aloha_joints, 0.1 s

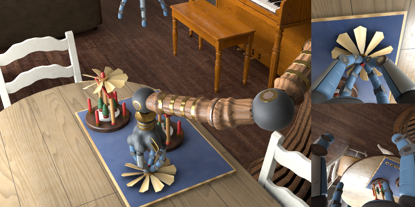R joints 67 84 -82 94 85 -98 -64, 685 -492 310, 0 0 -100, 0 100 0, 195, tips 0 -110 179, 109 0 179, 0 109 179, -109 0 179. L joints 50 74 -103 89 74 -77 -75, 714 302 57, 0 0 -100, 46 89 0, 10, tips 0 12 179, 15 0 179, 0 -18 179, -15 0 179. Torso joints 341. Camera 733 1381 1055, -4 -83 -56, -100 7 -3
[0.872, 1.293, -1.796, 1.550, 1.283, -1.346, -1.307, 0.05, 0.000, 0.012, 0.179, 0.015, 0.000, 0.179, 0.000, -0.018, 0.179, -0.015, 0.000, 0.179, 1.165, 1.471, -1.426, 1.634, 1.478, -1.718, -1.116, 1.00, 0.000, -0.110, 0.179, 0.109, 0.000, 0.179, 0.000, 0.109, 0.179, -0.109, 0.000, 0.179, 0.341]

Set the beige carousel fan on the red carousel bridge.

[0.873, 1.294, -1.795, 1.554, 1.284, -1.347, -1.305, 0.00, 0.000, 0.003, 0.174, 0.002, 0.000, 0.172, 0.000, -0.003, 0.171, -0.003, 0.000, 0.172, 1.166, 1.471, -1.426, 1.635, 1.478, -1.719, -1.116, 1.00, 0.000, -0.110, 0.179, 0.109, 0.000, 0.179, 0.000, 0.109, 0.179, -0.109, 0.000, 0.179, 0.341]
